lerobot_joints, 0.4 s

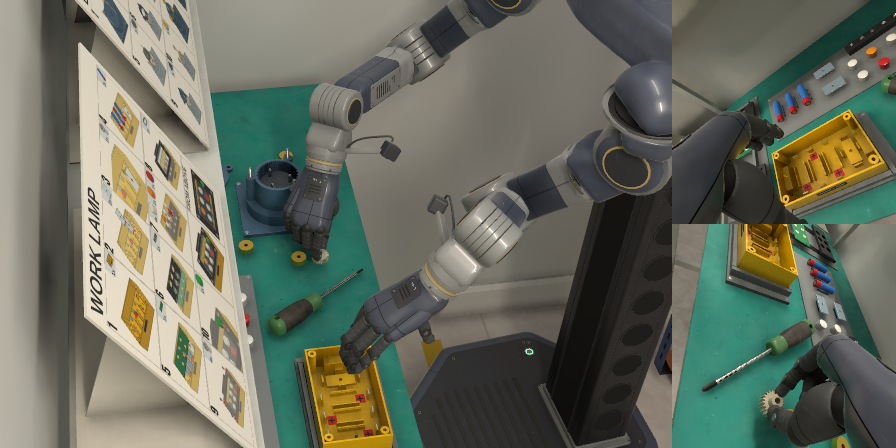R joints 51 37 -85 100 47 -65 -15, 441 -58 826, -1 0 -100, 56 83 0, 2, tips 15 35 124, 16 59 125, 7 44 66, -10 42 59, -22 41 53. L joints -49 39 76 125 -18 -100 -44, 426 248 939, 0 0 -100, -100 0 0, 96, tips 15 12 123, 21 -106 124, 4 -106 125, -13 -107 122, -28 -104 102. Torso joints 581. Base. Camera 794 1168 2146, -21 -68 -70, -96 27 3
{"right_j1.pos": 50.9, "right_j2.pos": 37.3, "right_j3.pos": -85.2, "right_j4.pos": 100.3, "right_j5.pos": 47.3, "right_j6.pos": -65.4, "right_j7.pos": -15.1, "right_grip.pos": 2, "right_thumb_x.pos": 15.5, "right_thumb_y.pos": 34.6, "right_thumb_z.pos": 123.6, "right_index_x.pos": 16.1, "right_index_y.pos": 59.0, "right_index_z.pos": 125.2, "right_middle_x.pos": 6.5, "right_middle_y.pos": 44.2, "right_middle_z.pos": 65.9, "right_ring_x.pos": -9.7, "right_ring_y.pos": 41.9, "right_ring_z.pos": 58.7, "right_little_x.pos": -21.5, "right_little_y.pos": 41.1, "right_little_z.pos": 53.2, "left_j1.pos": -49.1, "left_j2.pos": 39.4, "left_j3.pos": 76.3, "left_j4.pos": 124.9, "left_j5.pos": -17.8, "left_j6.pos": -99.9, "left_j7.pos": -43.8, "left_grip.pos": 100, "left_thumb_x.pos": 15.1, "left_thumb_y.pos": 12.0, "left_thumb_z.pos": 123.1, "left_index_x.pos": 21.1, "left_index_y.pos": -105.7, "left_index_z.pos": 124.2, "left_middle_x.pos": 4.0, "left_middle_y.pos": -106.2, "left_middle_z.pos": 125.3, "left_ring_x.pos": -12.5, "left_ring_y.pos": -106.9, "left_ring_z.pos": 121.6, "left_little_x.pos": -28.1, "left_little_y.pos": -104.4, "left_little_z.pos": 102.2, "t1.pos": 580.8, "forward.pos": 0.0, "left.pos": 0.0, "turn_left.pos": 0.0}

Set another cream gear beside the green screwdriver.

{"right_j1.pos": 50.1, "right_j2.pos": 36.0, "right_j3.pos": -85.7, "right_j4.pos": 99.8, "right_j5.pos": 44.7, "right_j6.pos": -64.4, "right_j7.pos": -13.4, "right_grip.pos": 0, "right_thumb_x.pos": 15.5, "right_thumb_y.pos": 37.3, "right_thumb_z.pos": 122.6, "right_index_x.pos": 16.2, "right_index_y.pos": 55.6, "right_index_z.pos": 123.9, "right_middle_x.pos": 6.6, "right_middle_y.pos": 44.2, "right_middle_z.pos": 66.5, "right_ring_x.pos": -10.3, "right_ring_y.pos": 42.0, "right_ring_z.pos": 59.1, "right_little_x.pos": -20.7, "right_little_y.pos": 40.3, "right_little_z.pos": 53.9, "left_j1.pos": -49.1, "left_j2.pos": 39.4, "left_j3.pos": 76.4, "left_j4.pos": 124.9, "left_j5.pos": -17.8, "left_j6.pos": -99.9, "left_j7.pos": -43.8, "left_grip.pos": 100, "left_thumb_x.pos": 15.1, "left_thumb_y.pos": 12.0, "left_thumb_z.pos": 123.1, "left_index_x.pos": 21.1, "left_index_y.pos": -105.7, "left_index_z.pos": 124.2, "left_middle_x.pos": 4.0, "left_middle_y.pos": -106.2, "left_middle_z.pos": 125.3, "left_ring_x.pos": -12.5, "left_ring_y.pos": -106.9, "left_ring_z.pos": 121.6, "left_little_x.pos": -28.1, "left_little_y.pos": -104.4, "left_little_z.pos": 102.2, "t1.pos": 580.9, "forward.pos": 0.1, "left.pos": 0.0, "turn_left.pos": 0.0}
